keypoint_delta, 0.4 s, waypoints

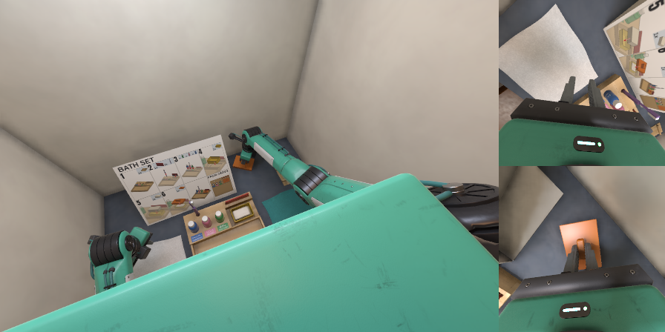R -28 856 589, -20 98 5, 23 0 97, 13. L -354 730 139, -7 98 19, 39 -15 91, 26. Base. Head -21 57. Camera 888, 0 84 54, 100 0 0

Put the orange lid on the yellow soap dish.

R500492500503500512497500487 L500500500 B500500500
